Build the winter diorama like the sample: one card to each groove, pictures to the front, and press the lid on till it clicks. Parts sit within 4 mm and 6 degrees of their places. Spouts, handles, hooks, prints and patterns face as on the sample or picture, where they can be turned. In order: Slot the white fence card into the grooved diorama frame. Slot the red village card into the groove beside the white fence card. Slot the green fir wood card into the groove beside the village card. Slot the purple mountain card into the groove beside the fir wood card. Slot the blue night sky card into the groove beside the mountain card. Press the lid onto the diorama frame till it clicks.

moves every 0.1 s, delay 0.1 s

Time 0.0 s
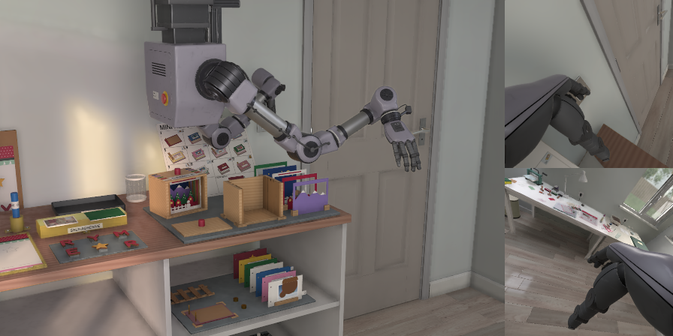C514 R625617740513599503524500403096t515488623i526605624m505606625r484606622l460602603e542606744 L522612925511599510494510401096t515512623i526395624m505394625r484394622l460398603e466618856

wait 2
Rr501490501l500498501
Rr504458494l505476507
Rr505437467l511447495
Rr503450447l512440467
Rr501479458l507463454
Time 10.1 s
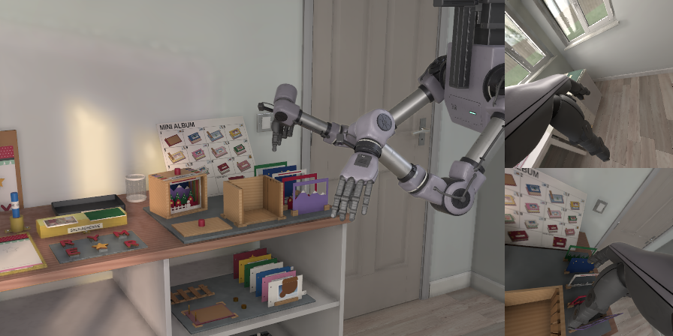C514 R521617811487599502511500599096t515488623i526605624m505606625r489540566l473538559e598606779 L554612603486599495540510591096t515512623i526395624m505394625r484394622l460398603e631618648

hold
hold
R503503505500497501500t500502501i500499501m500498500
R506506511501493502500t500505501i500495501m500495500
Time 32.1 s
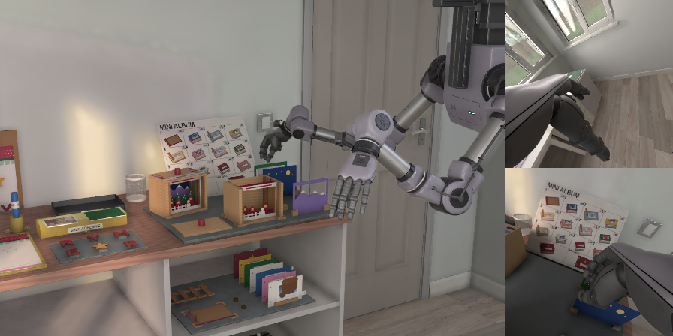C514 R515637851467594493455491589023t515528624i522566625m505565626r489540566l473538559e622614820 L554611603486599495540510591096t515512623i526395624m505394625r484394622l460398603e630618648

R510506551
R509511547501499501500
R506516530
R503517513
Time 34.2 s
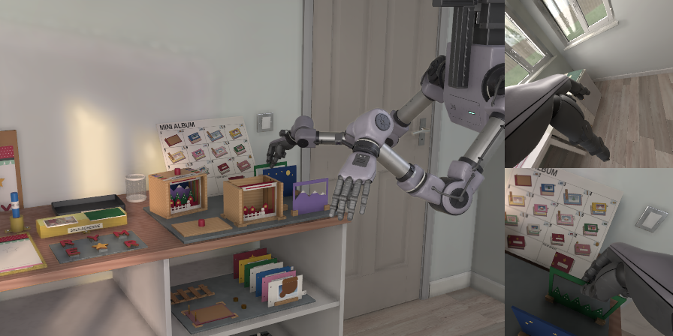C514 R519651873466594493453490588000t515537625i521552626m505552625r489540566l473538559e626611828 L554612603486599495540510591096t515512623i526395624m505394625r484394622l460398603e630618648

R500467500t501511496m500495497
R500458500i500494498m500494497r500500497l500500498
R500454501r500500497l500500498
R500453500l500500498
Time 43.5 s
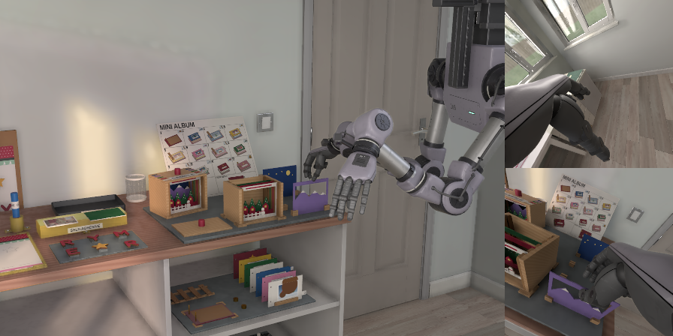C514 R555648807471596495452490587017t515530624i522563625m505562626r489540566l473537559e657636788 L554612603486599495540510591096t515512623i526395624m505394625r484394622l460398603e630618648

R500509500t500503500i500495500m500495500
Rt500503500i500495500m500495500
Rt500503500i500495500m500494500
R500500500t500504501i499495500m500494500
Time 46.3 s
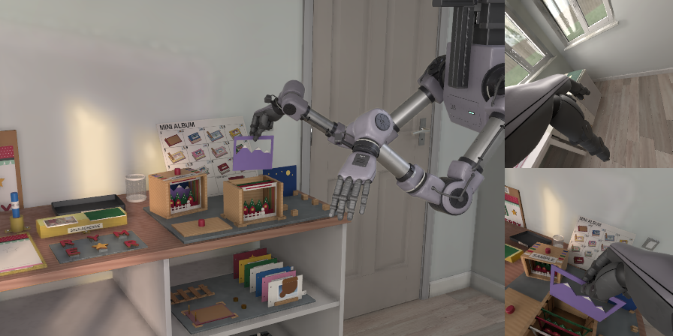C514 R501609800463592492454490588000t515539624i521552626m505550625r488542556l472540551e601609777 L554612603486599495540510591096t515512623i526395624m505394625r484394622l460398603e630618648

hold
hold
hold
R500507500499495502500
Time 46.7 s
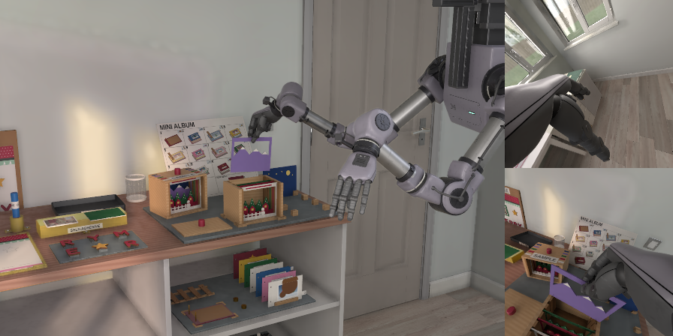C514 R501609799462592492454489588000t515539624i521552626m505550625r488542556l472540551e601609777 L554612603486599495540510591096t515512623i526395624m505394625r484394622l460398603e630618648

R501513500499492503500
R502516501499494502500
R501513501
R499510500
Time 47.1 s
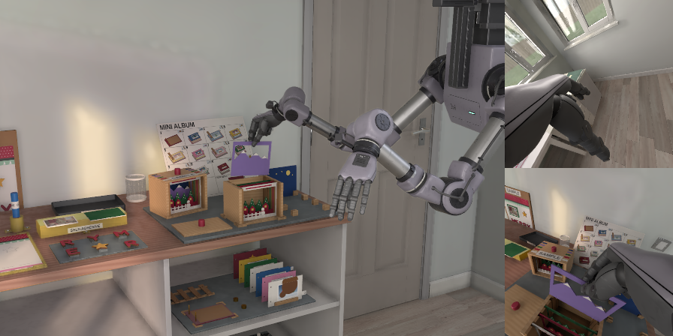C514 R501614799461591488448489585000t515539624i521552626m505550625r488542556l472540551e605613780 L554612603486599495540510591096t515512623i526395624m505394625r484394622l460398603e630618648

R500510500
R501506500
R502503501m500495498
R502501502
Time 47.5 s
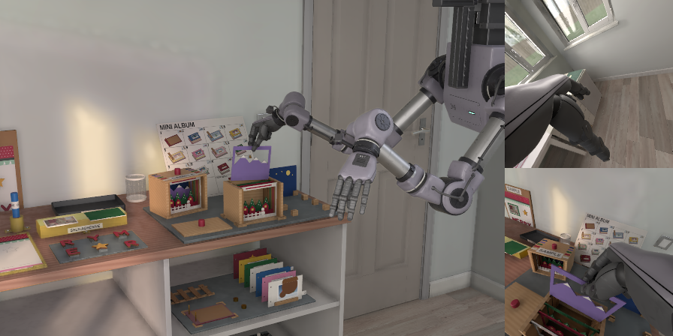C514 R501617799461591487448489585000t515539624i521552626m505550625r488542556l472540551e606614780 L554612603486599495540510591096t515512623i526395624m505394625r484394622l460398603e630618648

R502502501501500499500
R500502500501500498500
R497503498502500497500
R495503498502500496500
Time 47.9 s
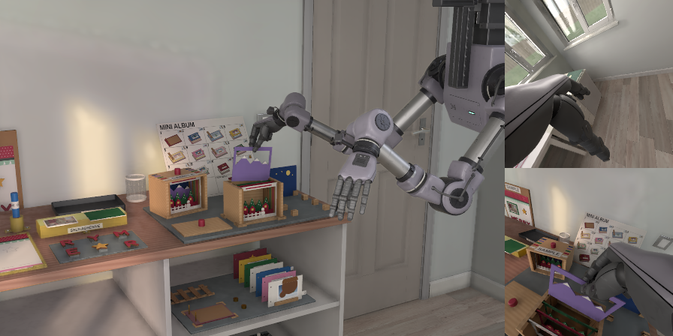C514 R502618800462592488448489585000t515539624i521552626m505551626r488542556l472540551e606613779 L554612603486599495540510591096t515512623i526395624m505394625r484394622l460398603e630618648

R496504497502500496500
R496506498502500497500
R496508498501500498500
R496508498501500498500
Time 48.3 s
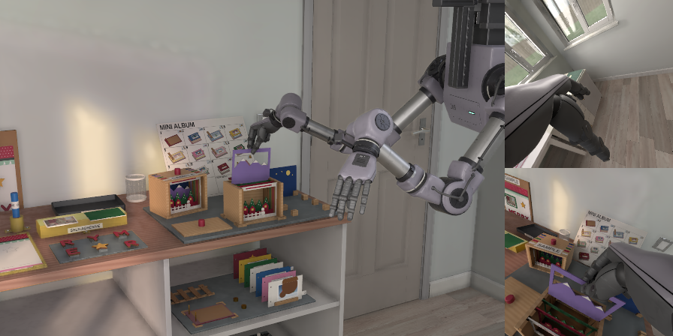C514 R500620799467594491447489584000t515539624i521552626m505551626r488542556l472540551e604612778 L554612603486599495540510591096t515512623i526395624m505394625r484394622l460398603e630618648

R497508498
hold
R500503499
hold
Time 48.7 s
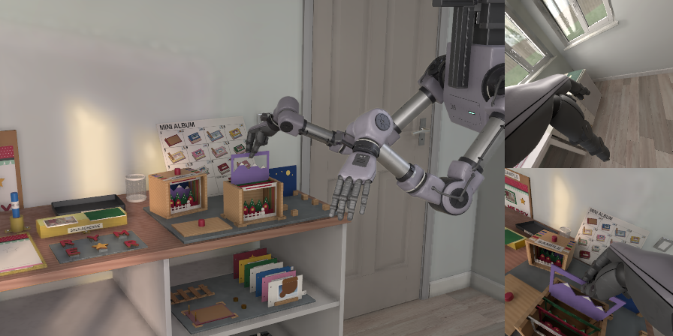C514 R499623798468594492447490584000t515539624i521552626m505550625r488542556l472540551e603611777 L554612603486599495540510591096t515512623i526395624m505394625r484394622l460398603e630618648

hold
R500508500
R499517500
R500526500
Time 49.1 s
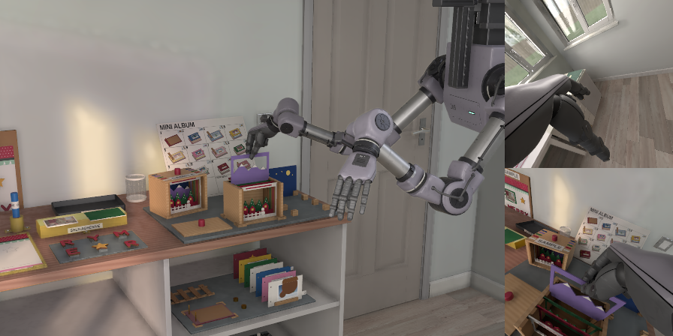C514 R499626798469595492447490584000t515539624i521552626m505550625r488542556l472540551e604612777 L554612603486599495540510591096t515512623i526395624m505394625r484394622l460398603e630618648

R500530500500500500500
R500534500
R500534499
R500530499501500500500
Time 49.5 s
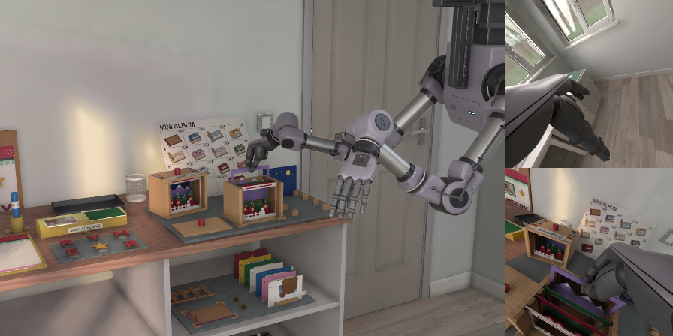C514 R499639798469595492447490584000t515539624i521552626m505550625r488542556l472540551e607615777 L554612603486599495540510591096t515512623i526395624m505394625r484394622l460398603e630618648

R500527500
R500519500
R500512501500500500500
R499506500
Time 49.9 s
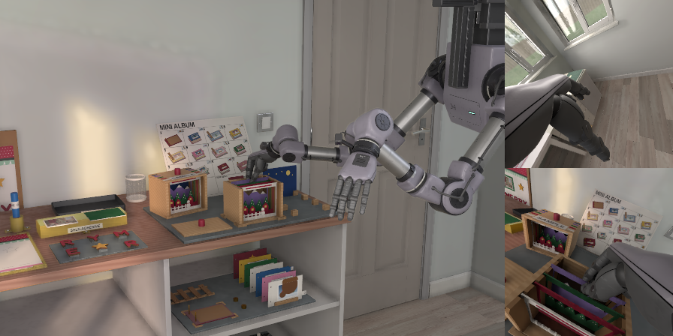C514 R499648798469595493447489584000t515539624i521552626m505550625r488542556l472540551e608616777 L554612603486599495540510591096t515512623i526395624m505394625r484394622l460398603e630618648

hold
hold
hold
R500499500t501509497i500495498m500496498
R500497500t500503499i500498499m500499499
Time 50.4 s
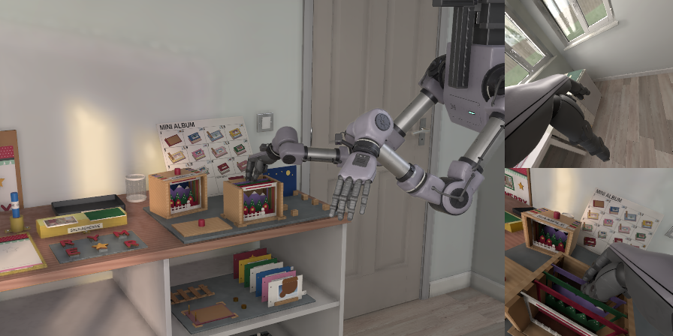C514 R498649798469595493447489584000t515539624i521552626m505550625r488542556l472540551e608616777 L554612603486599495540510591096t515512623i526395624m505394625r484394622l460398603e630618648

R500491500t500499500i500501500m500501500
R501484501
R502477506t500499500i500501500m500501500
R506475512i500501500m500501500
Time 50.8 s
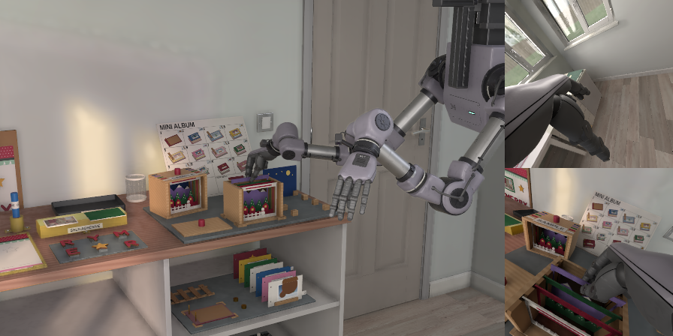C514 R499643799469595493447489584001t515537625i521553626m505552626r488542556l472540551e608615778 L554611603486599495540510591096t515512623i526395624m505394625r484394622l460398603e630618648

R511480524500501499500t500497500i500503500m500503500
R517490534501502497500t500494500i501508500m500508500r500499503l500499502
R521497542502502497500t500491500i501510500m500511500r500499505l500499504
R522499545502502497500t500492500i501509500m500510500r500499505l500499505
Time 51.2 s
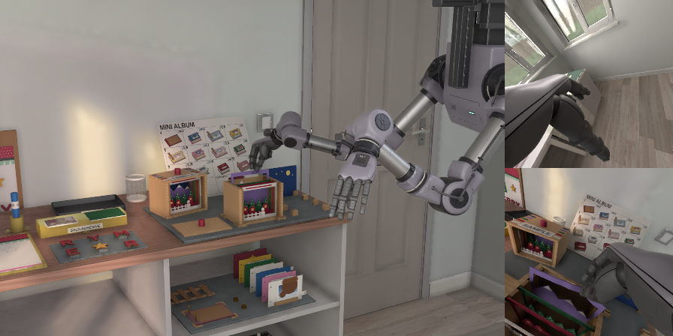C514 R505637811471596494448490585014t516531625i522560626m505559625r488542559l473539553e611618787 L554611603486599495540510591096t515512623i526395624m505394625r484394622l460398603e630618648

R523501547502502497500t499494500r500499506l500499505
R523500547501502497500t500498500r500499505l500499504
R523500547501502497500t500501500r500499504l500499503
R523500547502502497500t500503500
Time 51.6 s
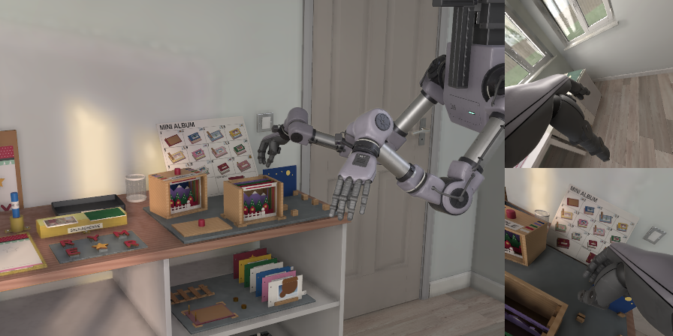C514 R515637831475597497450490586024t515526625i522565626m505565626r489540565l473538558e617619803 L554611603486599495540510591096t515512623i526395624m505394625r484394622l460398603e630618648

R522500547502502497500l500500501
R523501547502502497500
R521505544502502497500
R518511537
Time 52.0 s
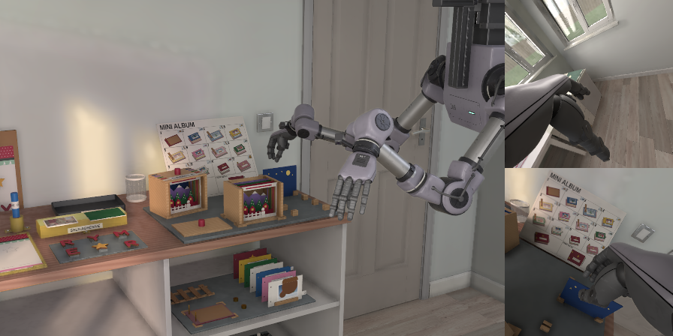C514 R524638850479598500452490587022t515528625i522565626m505565626r489540566l473538559e625617819 L554612603486599495540510591096t515512623i526395624m505394625r484394622l460398603e630618648

R512515523501501499500
R506515511
R501510503
R500504501
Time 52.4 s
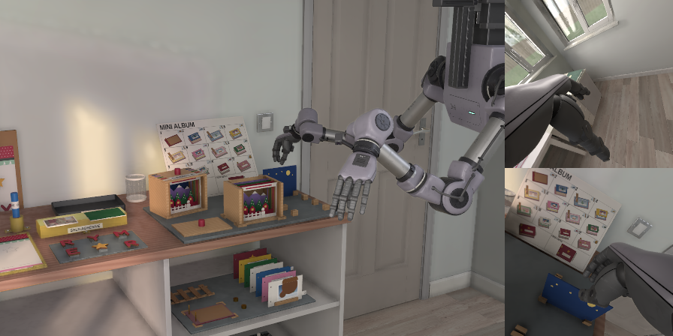C514 R528644857480598501453489588022t515528625i522565626m505565626r489540566l473538559e629616823 L554611603486599495540510591096t515512623i526395624m505394625r484394622l460398603e630618648

hold
hold
hold
R500507500t500505500i500496500m500496500
R501514500t500506500i499494500m500495500
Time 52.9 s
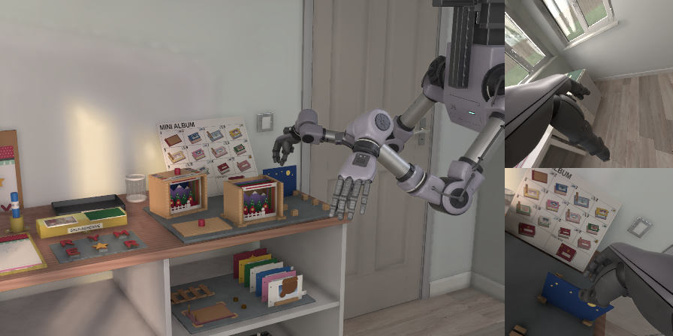C514 R528644857480598501453489588022t515529625i522565626m505565626r489540566l473538559e630617823 L554612603486599495540510591096t515512623i526395624m505394625r484394622l460398603e630618648

R501517499t500506500i499494500m500494500
R500515499t500506500i499494500m500494500
R500509500t500506500i499494500m500494500
Rt500506500i499493500m500494500
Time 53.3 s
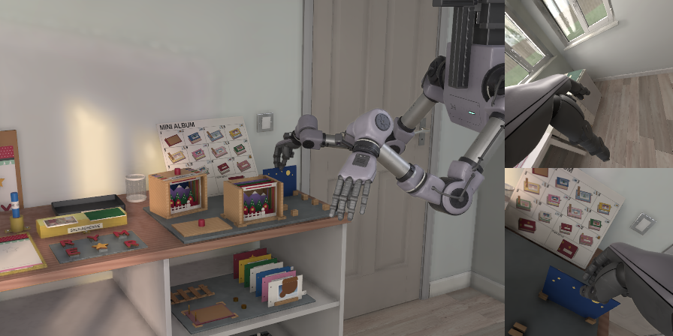C514 R528650857480598501453489588006t515536625i521558626m505558626r489540566l473538559e630618821 L554612603486599495540510591096t515512623i526395624m505394625r484394622l460398603e630618648

Rt500506499i499494499m500494499
Rm500497499
Rt501509497i500496498m500497498r500500498l500500498
R500499500t501513495i500494497m500496497r500500497
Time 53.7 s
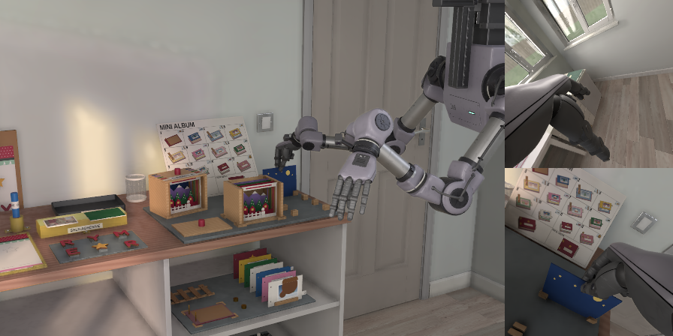C514 R528651857480598501453489588000t515539625i521553626m505553626r489540566l473538559e630618821 L554612603486599495540510591096t515512623i526395624m505394625r484394622l460398603e630618648

R500491500m500495497r500500497l500500497
R500481500t501512496i499492498m500494498r500500497
R500469500m500494498r500500497l500500498
R500462500i499492497r500500497l500500498
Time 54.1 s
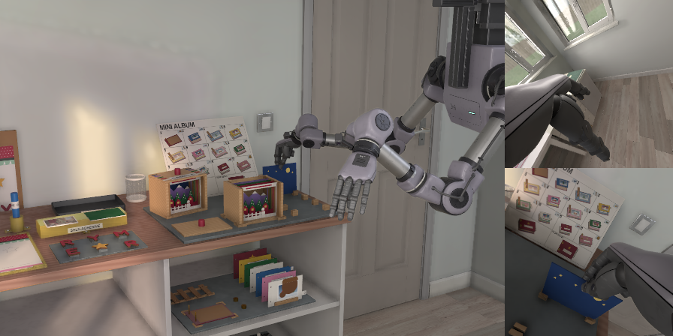C514 R528646857480598501453489588000t515541624i521553626m505553625r489540562l473538556e630617824 L554612603486599495540510591096t515512623i526395624m505394625r484394622l460398603e630618648

R499456500
R499455500t502513495i500494497r500501497l500501498
R499456500
R499455498r500501498l500501498
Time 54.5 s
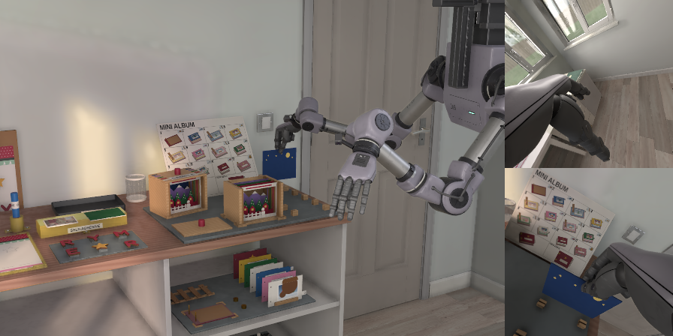C514 R528628857480598501453489588000t515541624i521553625m505553625r488541558l473538554e626612828 L554612603486599495540510591096t515512623i526395624m505394625r484394622l460398603e630618648

R495457491
R490462483499500500500t502512496r500501499l500501498
R484470472499500501500
R480478464499500502500
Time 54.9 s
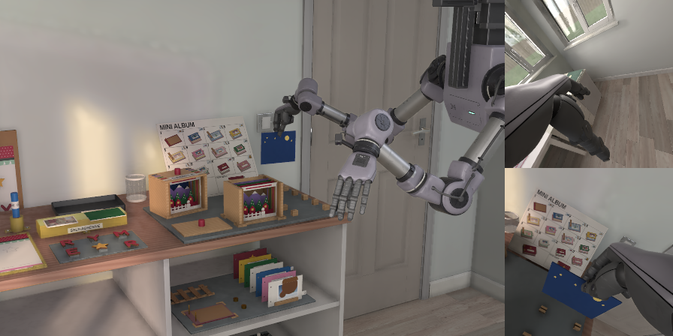C514 R525611852479598501453489588000t515541624i521553625m505553625r488542557l472539552e616608823 L554612603486599495540510591096t515512623i526395624m505394625r484394622l460398603e630618648

R477487456499500502500
R475494455499500502500
R474499454498500502500
R474500453498500502500
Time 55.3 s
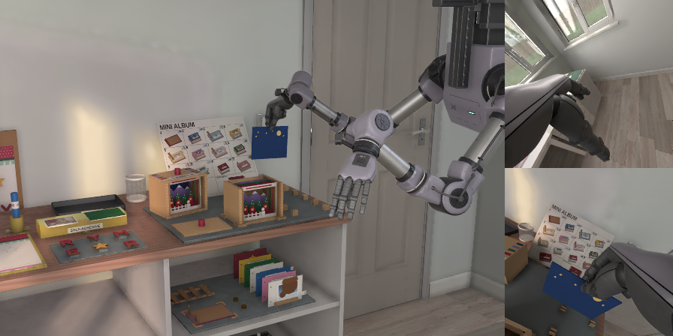C514 R515606834476597499453489588000t515540624i521553625m505553625r488542556l472540551e604608803 L554612603486599495540511591096t515512623i526395624m505394625r484394622l460398603e630618648

R474501452499500503500
R475501455499500503500
R476502457499500503500
R478502461499500503500
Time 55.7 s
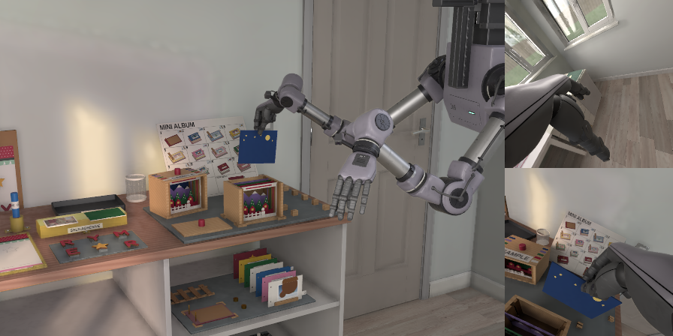C514 R504606815473596497454490588000t515540624i521553625m505553625r488542556l472540551e598605785 L554612603486599495540511591096t515512623i526395624m505394625r484394622l460398603e630618648

R484505472
R490507483
R496506493
R499503497
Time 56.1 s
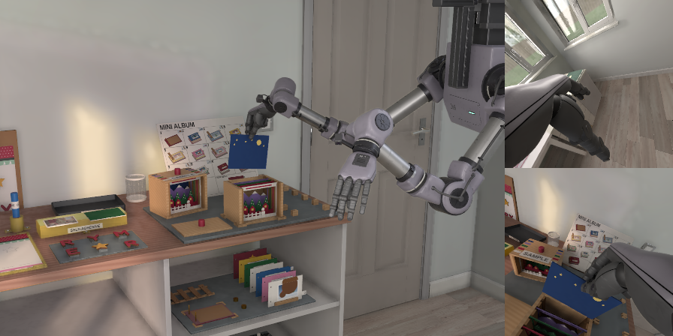C514 R498608804471596497454489588000t515540624i521553625m505553625r488542556l472540551e596603778 L554612603486599495540510591096t515512623i526395624m505394625r484394622l460398603e630618648

hold
R500500500
hold
hold
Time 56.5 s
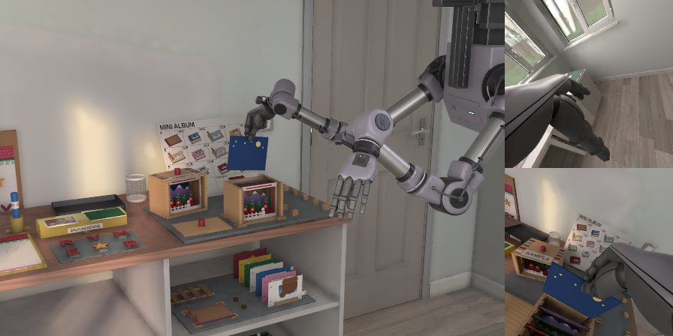C514 R498609804471596496454489588000t515540624i521553625m505553625r488542556l472540551e596603778 L554612603486599495540510591096t515512623i526395624m505394625r484394622l460398603e630618648

R500507499502498499500
R501513498504497499500
R501516498
R500513499501499500500
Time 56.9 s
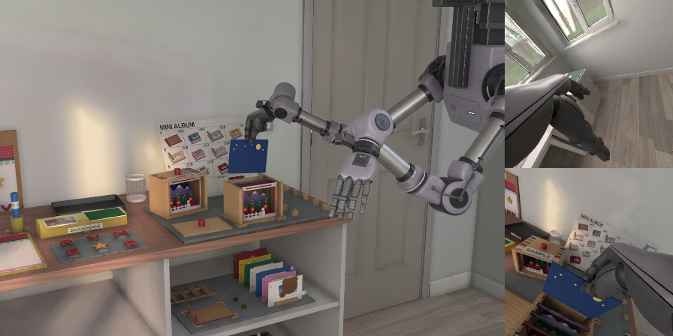C514 R498613803472596499451487586000t515540624i521553625m505553625r488542556l472540551e598605778 L554612603486599495540510591096t515512623i526395624m505394625r484394622l460398603e630618648

R500511500
R501508500
R502506501
R502503502
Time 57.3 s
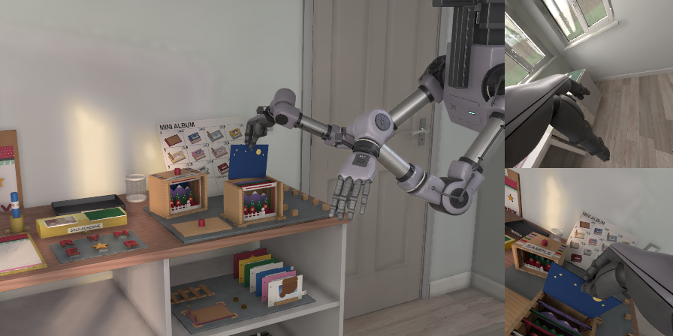C514 R499617803472596499451487586000t515540624i521553625m505553625r488542556l472540551e599607778 L554612603486599495540510591096t515512623i526395624m505394625r484394622l460398603e630618648

R502502502501500499500
hold
R499502499501500498500
R497503498501500497500
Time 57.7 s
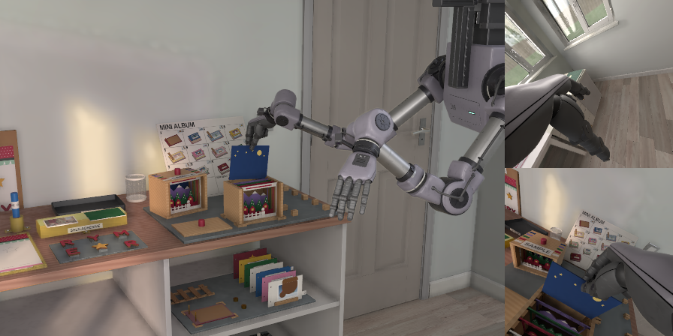C514 R499617804473596500451486586000t515540624i521553625m505553625r488542556l472540551e599607778 L554612603486599495540510591096t515512623i526395624m505394625r484394622l460398603e630618648

R496504497502500496500
R496505497502500496500
R496506497502500497500
R496507498502500497500
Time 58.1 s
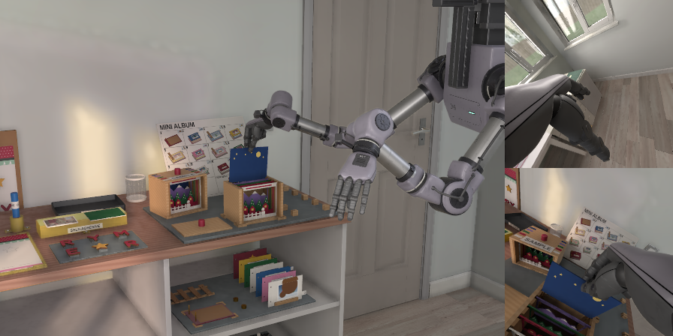C514 R498619803478598503450487586000t515540624i521553625m505553625r488542556l472540551e597604776 L554611603486599495540510591096t515512623i526395624m505394625r484394622l460398603e630618648

R496509498
R496508498
hold
hold
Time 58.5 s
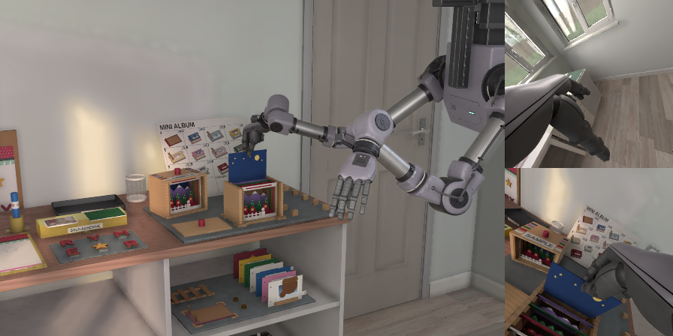C514 R496622802480598504450487585000t515540624i521553625m505553625r488542556l472540551e596604775 L554612603486599495540510591096t515512623i526395624m505394625r484394622l460398603e630618648

R500500501
hold
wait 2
R500507500
R500515500
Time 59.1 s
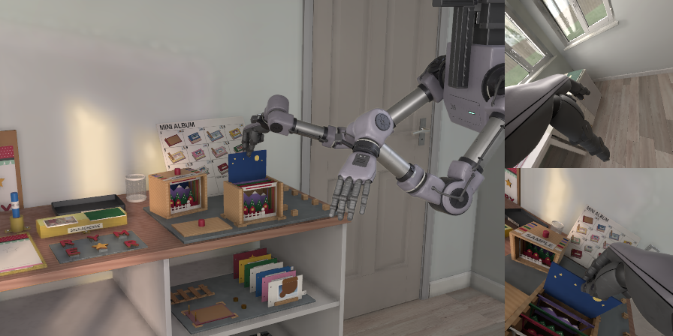C514 R496623802480598504450487586000t515540624i521553625m505553625r488542556l472540551e597604776 L554612603486599495540510591096t515512623i526395624m505394625r484394622l460398603e630618648

R500524500500500499500
R500528500
R500531500
R500531500
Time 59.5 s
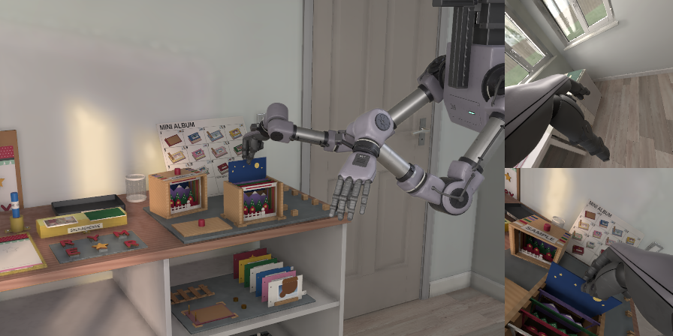C514 R496633802481598504450487586000t515540624i521553625m505553625r488542556l472540551e599606776 L554611603486599495540510591096t515512623i526395624m505394625r484394622l460398603e630618648

R500527500
R500522500
R500516500
R500511500
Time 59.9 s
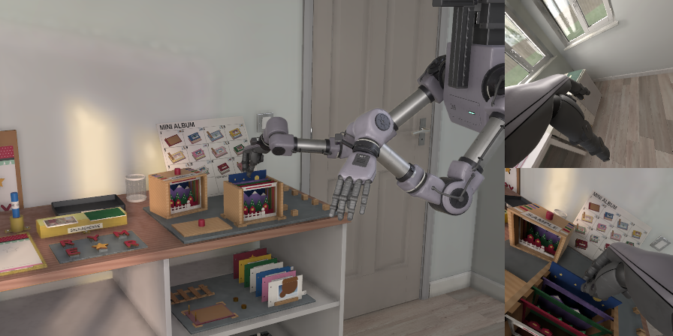C514 R496643802481598504450487586000t515540624i521553625m505553625r488542556l472540551e600607776 L554612603486599495540510591096t515512623i526395624m505394625r484394622l460398603e630618648

R500505500
hold
hold
Rt501509497i500495499m500496498r500501499
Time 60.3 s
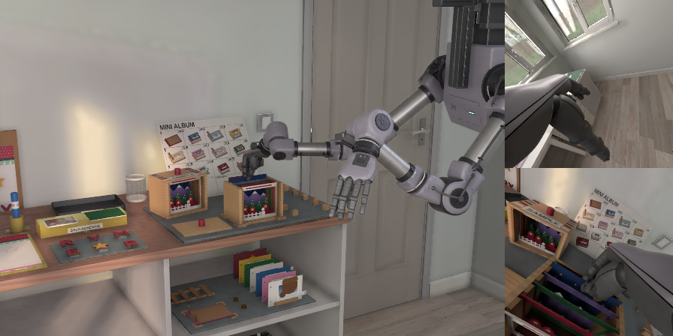C514 R496645802481598504450487586000t515540624i521553625m505553625r488542556l472540551e600608776 L554612603486599495540510591096t515512623i526395624m505394625r484394622l460398603e630618648

R500498500t500503499i500498499m500499499r500501500
R500492500t500499500i500500499m500501500r500499500
R500484500i500501500r500499501
R499476500t500499500i500501500m500501500
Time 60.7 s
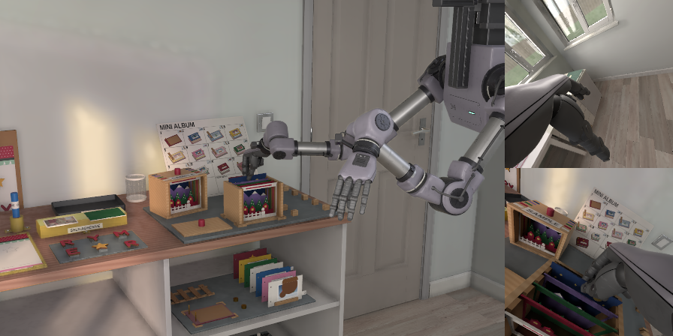C514 R496643802481598504450487586000t515539625i521554625m505554625r488542556l472540551e600607776 L554612603486599495540510591096t515512623i526395624m505394625r484394622l460398603e630618648

R499471500i500501500m500501500
R500474500t500497500i500503500m500503500
R500481500t500494500i501506500m500507500r500499502l500499502
R500490500t500491500i501509500m500509500r500499505l500499504
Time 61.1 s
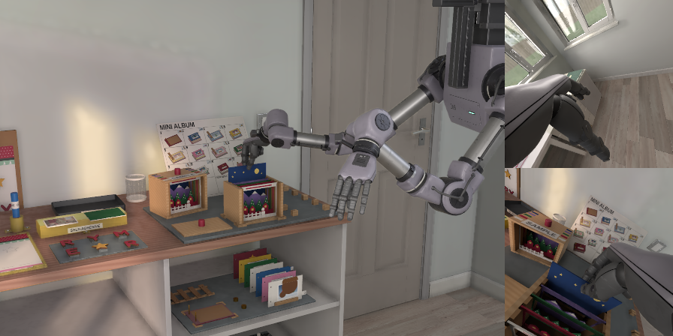C514 R496633802481598504450487586004t515537625i521557626m505556625r488542557l472540551e598606776 L554612603486599495540510591096t515512623i526395624m505394625r484394622l460398603e630618648

R500495500t500490500i501510500m500511500r500499505l501498505
Rt500489500i501511500m500511500r500499506l500499505
Rl500499504
Rr500500503l500500503
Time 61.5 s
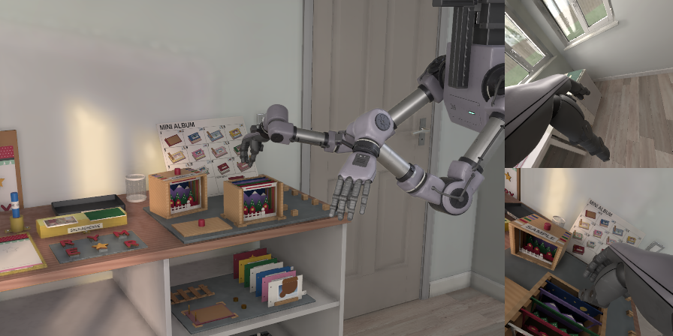C514 R496631802481598504450487586029t515525625i522569625m505569625r489540564l473538557e598605776 L554612603486599495540510591096t515512623i526395624m505394625r484394622l460398603e630618648

hold
Rr500500501 B501500500
B507503502
B517509505
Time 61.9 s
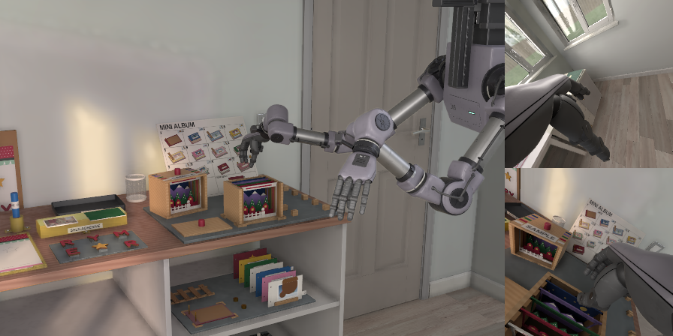C514 R496631802481598504450487585034t515522625i523572625m505572625r489540566l473538559e597605775 L553612603486599495540510591096t515512623i526395624m505394625r484394622l460398603e630618648

B530515508
B542521511
B551525513
B556528514
